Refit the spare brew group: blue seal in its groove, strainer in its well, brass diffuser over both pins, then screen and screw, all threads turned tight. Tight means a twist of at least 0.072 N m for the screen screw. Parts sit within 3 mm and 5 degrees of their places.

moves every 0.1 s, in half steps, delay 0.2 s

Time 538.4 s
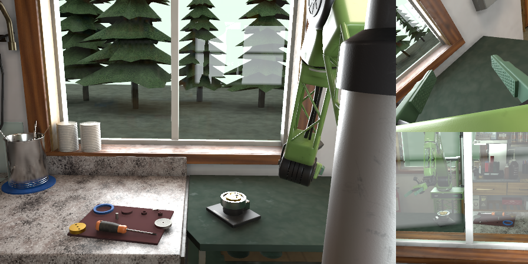C513 R597588525540523589585527455104e572468422

hold
R500498500
R500490500e500490500
R500480500e500480500
R500470500e500470503
R500464500e500462503
R500456500e500456500
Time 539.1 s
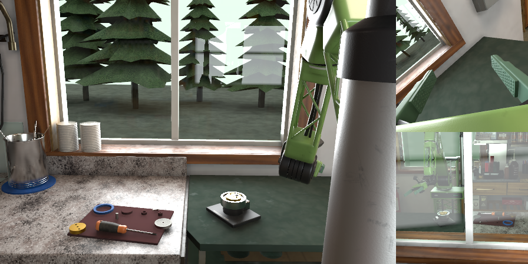C513 R597586525540522589585527455104e572466421

R500448500e500452493
R500446500e500450490
R500452500e501454496
R500458500e500458500
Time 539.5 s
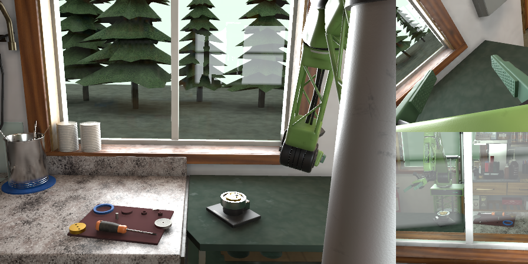C513 R597576525540523589585527455104e572457421

R500458500e500458500
R501456498e501456498
R500458500e500458500
R500462500e500460503
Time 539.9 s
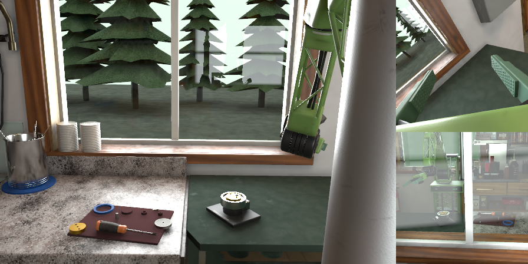C513 R597567525540523589585527455104e572447420

R500460500e499458502
R500456500e500456500
R500456500e500456500
R500456500e500458500
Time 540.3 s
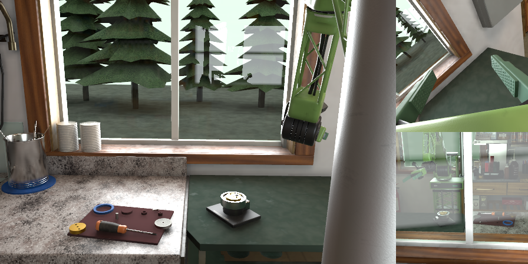C513 R597558525540523589585527455104e572438420

R500458500e500458500
R500456500e500458500
R500456500e500458500
R500458500e500458500
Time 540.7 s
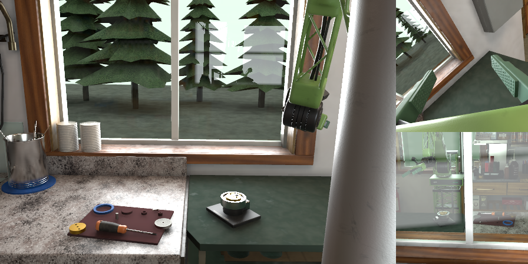C513 R597548525540523589585527455104e572429420

R500460500e500460503
R500458500e500458500
R500458500e500458500
R500460500e499460502
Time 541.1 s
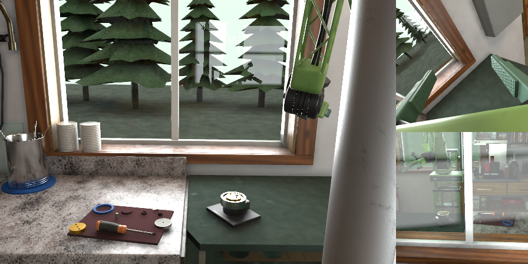C513 R597539525540523589585527455104e572420420

R500460500e499460502
R500462500e500460503
R500468500e500464510
R500480500e500476510
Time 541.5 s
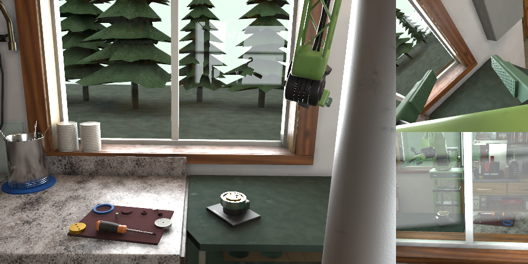C513 R597531525540523589585527455104e572411420

R500492503e499488504
R500496500
hold
hold
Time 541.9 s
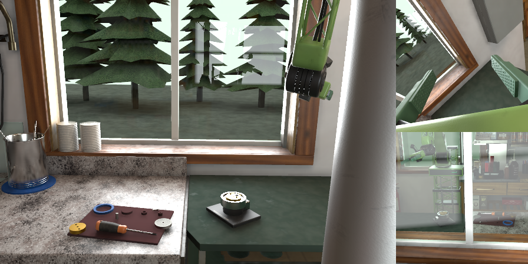C513 R597525525540523589585527455104e572406422

hold
B500498504
B500494514
B500489527
B500483540
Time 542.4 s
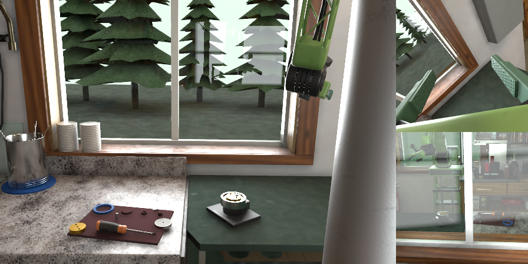C513 R597525525540523589585527455104e572405422

B499478552
B498473562
B497470570
B495468575
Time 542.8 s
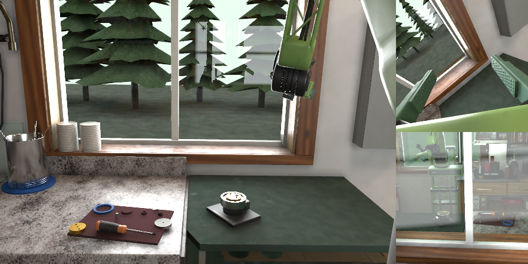C513 R579525527530523593589527465104e565405421

B493467576
B491468576
B490470573
B489473567
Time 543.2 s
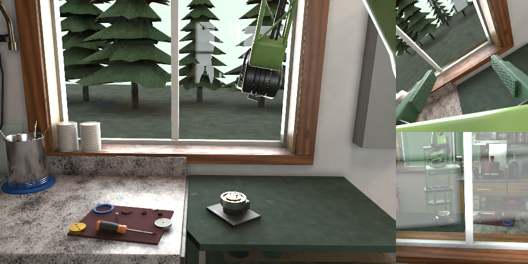C513 R544525521509523597595527485104e554405415

B489478558
B491482548
B493487536
B494492523
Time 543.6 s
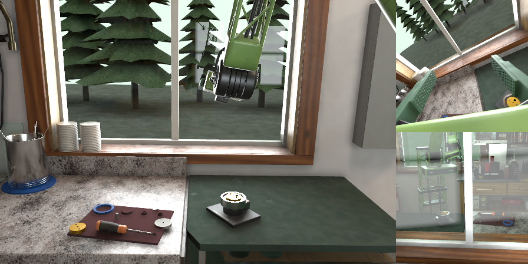C513 R515525507490522597596527504104e545405405

B498497510
hold
hold
hold
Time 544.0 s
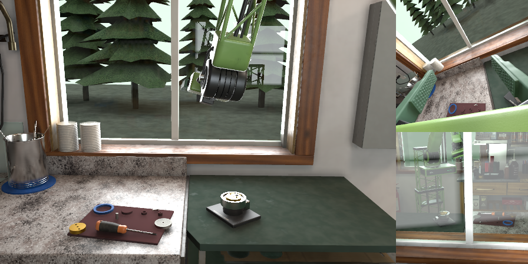C513 R504525500482522596596527511104e542405400

hold
hold
hold
hold
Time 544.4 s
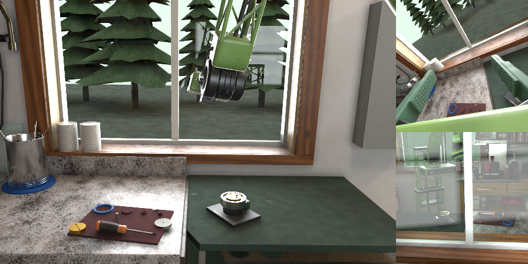C513 R504525500482522596596527511104e542405400

R495504504
R486510505498500499500
R470528510494500495500
R453548517491500496500
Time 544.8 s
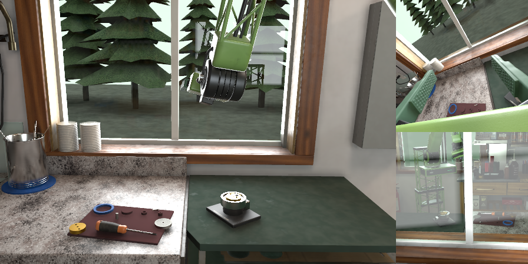C513 R503525500482523596596527511104e542406401

R437566526489498495500
R430576528486498492500
R427578528486498492500
R426580527486498492496
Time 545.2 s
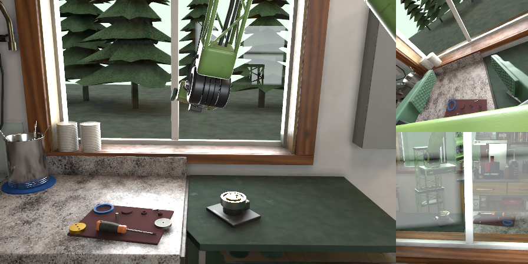C513 R494535504483529594596525510104e534412405

R426582527486498492500
R426580527486498492500
R426580527486498492500
R426580527486498492500
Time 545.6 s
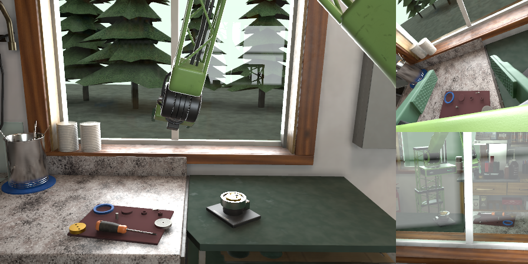C513 R478552510484539591598520509100e522424412

R427580528485498494500
R426578527485498494500
R426578527486498492497
R426580527486498492500
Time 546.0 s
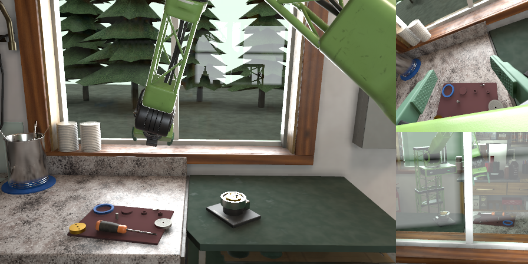C513 R462569516486549586599515508100e510438418

R427580528486498492500
R427578528486498492500
R427578526488498493500
R427578526488498493500
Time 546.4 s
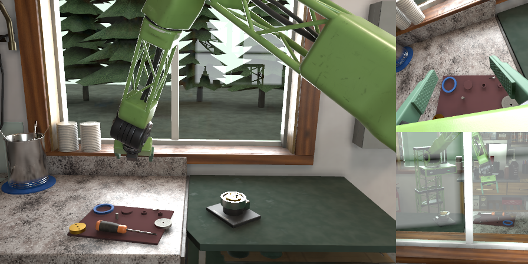C513 R446586522488559580599510507097e499454423

R427578528486500492497
R427576528486498492500
R429574525488498493500
R436570523489498495500
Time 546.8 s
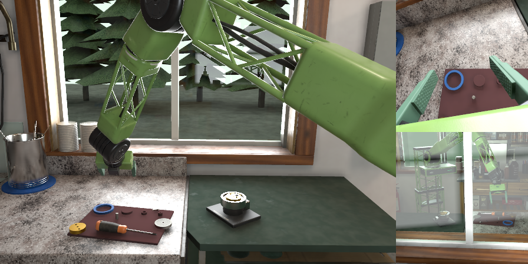C513 R431603527492567574600504507097e490473427

R453560517492498497500
R472548512494500498500
R488534506
R496528502
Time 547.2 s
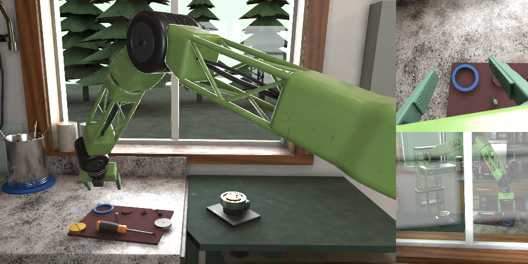C513 R417618532494574567600500508094e482493430

R500520500
R500514500
hold
hold
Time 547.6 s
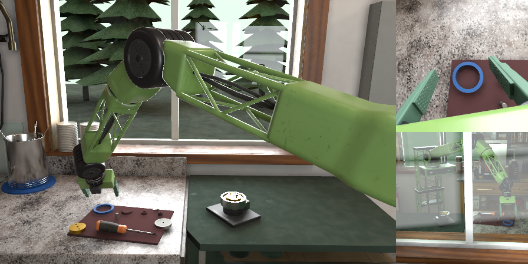C513 R416624532495574567600500508094e481499431

hold
R503508500500498500497
R503520500500498500490
R503534500
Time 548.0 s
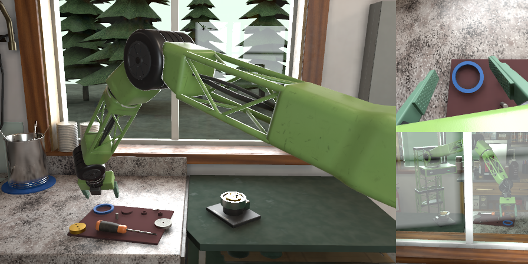C513 R416625532495574567600500508094e480500431

R503542500500500500497
R502538501
R502530501
R500522500
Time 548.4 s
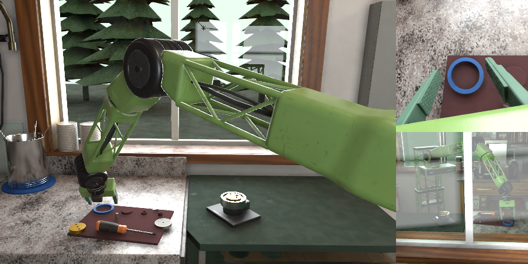C513 R416632532494575566600500509081e480504432

R500516500500500500491
R500510500
R499506502500500500491
hold
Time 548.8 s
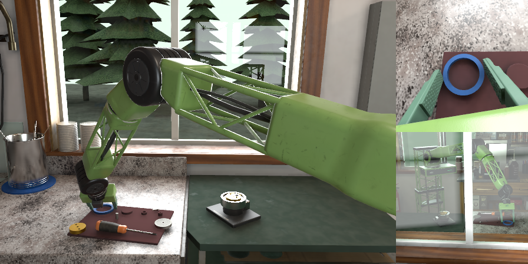C513 R416637532494575566600500509074e479508433

R500504503
hold
hold
hold
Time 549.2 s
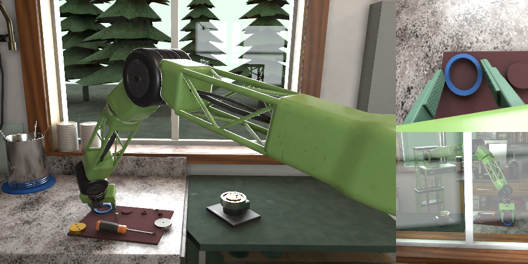C513 R416637533494575566600500509065e479509433

R502492501
R504480501
R516466499500502500500
R533458499500504500500
R566462498500506500500
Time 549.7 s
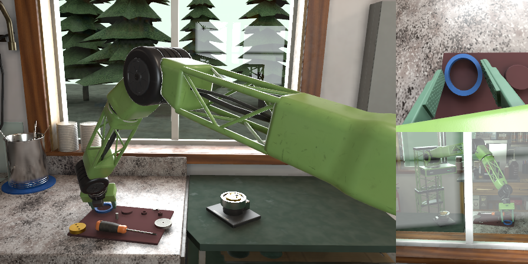C513 R417635533494575566600500509065e480507433

R592470496500510500500
R605476495500510500500
R608476495500510500500
R611478494498510499500
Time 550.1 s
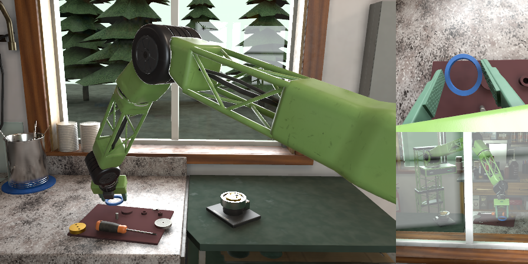C513 R429628533497574567600500504065e485495435

R611476494498512499500
R610478496500512500500
R608478495500512500500
R610478496498510499500
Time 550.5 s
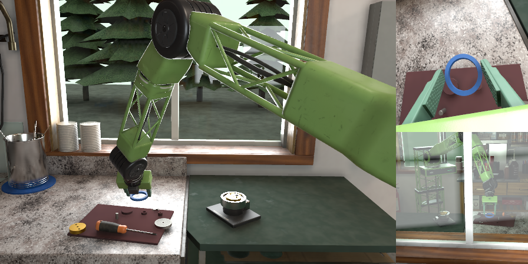C513 R452623532502574567600500497065e496482438

R609478493498510499500
R610478496498512499500
R608478495500512500500
R608476495501510498500
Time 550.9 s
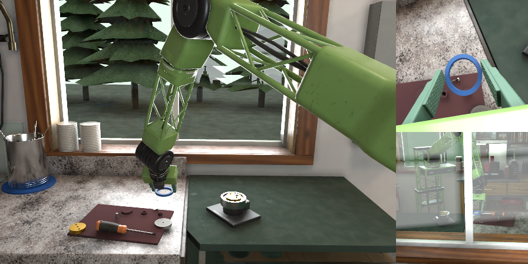C513 R476618531506574566599501490065e507472441

R611478494500510497500
R608478495498512499500
R610478496500512500500
R610476496500510500500
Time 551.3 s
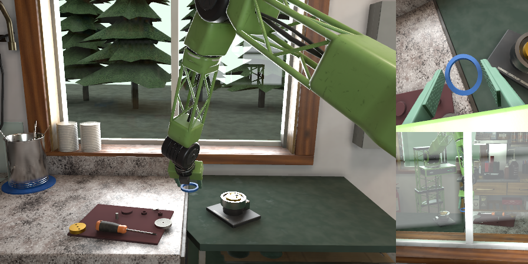C513 R499613530512574566598500482065e519463444

R608478495500510500500
R601482494498510499500
R588486495498510499500
R561502498
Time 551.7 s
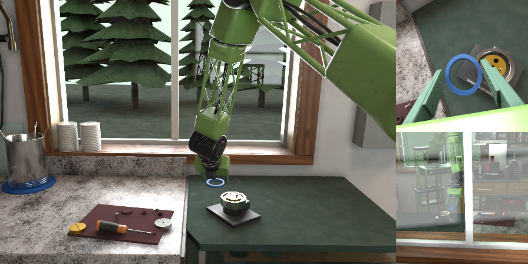C513 R519609529516574565597501475065e533455447

R536516499500504500500
R513526499
R506524499
R503520500
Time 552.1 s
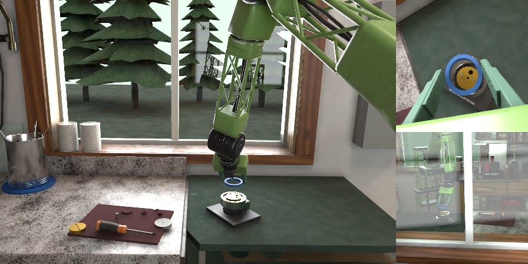C513 R535608529520575564595500470065e541453450

R500514500
hold
hold
hold
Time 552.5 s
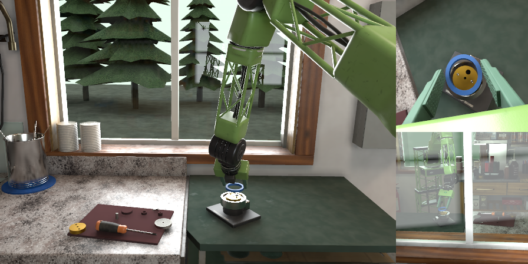C513 R537613529520575563595500469065e540457452

R498510499
R496520495
R496524495
R498520496
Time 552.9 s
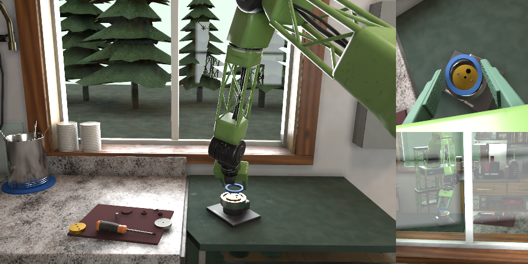C513 R536614529520575563595500469065e540458452

R501518498
R500516500500500500504
R500510500
R500504500500500500507
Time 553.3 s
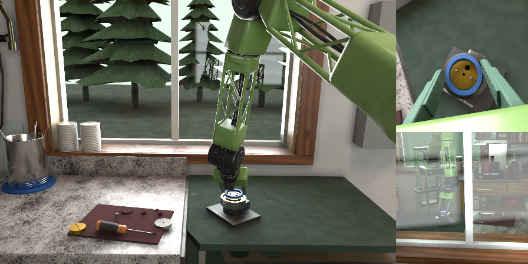C513 R536618528520575563595500469065e539461454

R500502500
R500502500500500500506
hold
hold
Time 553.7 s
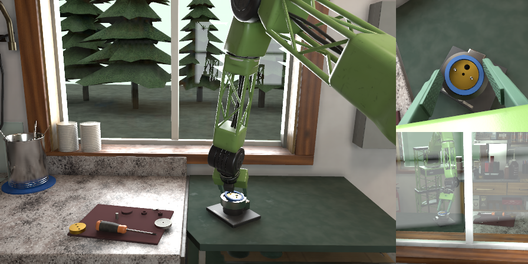C513 R536619528520575563595500469075e538462454

hold
R499494504
R501488508500500500491
R502486507
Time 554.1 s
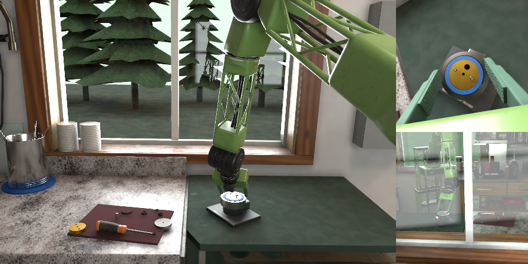C513 R536619528520575563595500469078e538462455

R500488503500500500481
R500494503
R502500501
R502504501
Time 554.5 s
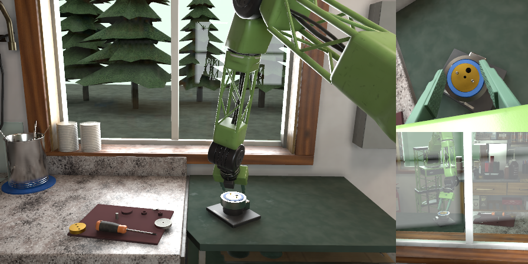C513 R536617529520575563595500469059e539461454

hold
R499502502
hold
hold
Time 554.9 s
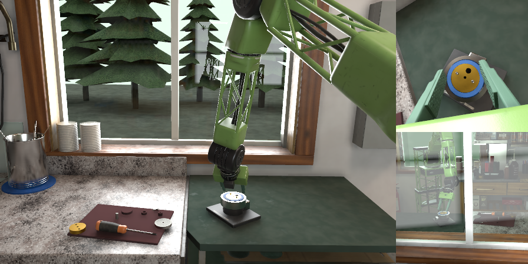C513 R536617529520575563595500469059e539461454

hold
hold
R500504500
R500508500
R500510500
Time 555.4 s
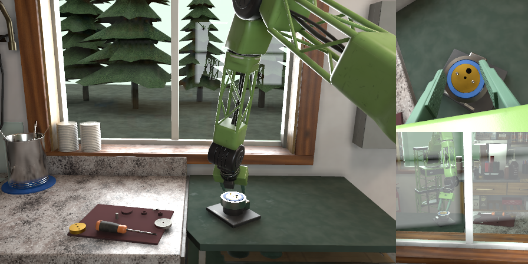C513 R536617530520575563595500469059e539461454

R500508500
R500508500
R499510502
R499510502
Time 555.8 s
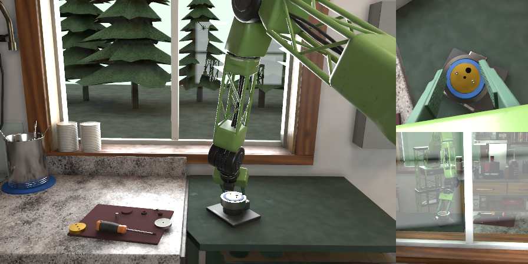C513 R536619530520575563595500469059e539463455

R498508499
R500506497
hold
hold
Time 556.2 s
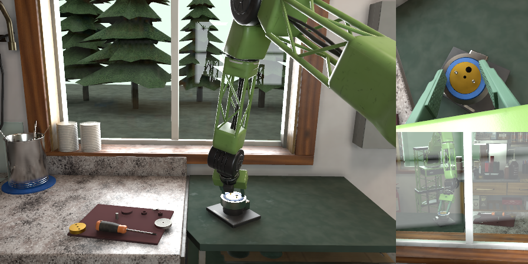C513 R536621530520575563595500469059e538464456

R500492500
R497482500
R486470499500498500500
R468466496500496500497
R438474494500494500500
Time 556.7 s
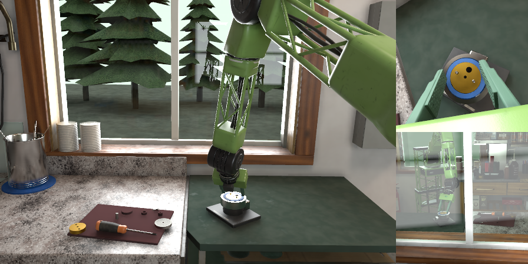C513 R536619530520575563595500469059e538463455

R410488491500490500500
R392500488500488500500
R389502488500488500500
R392500488500490500500
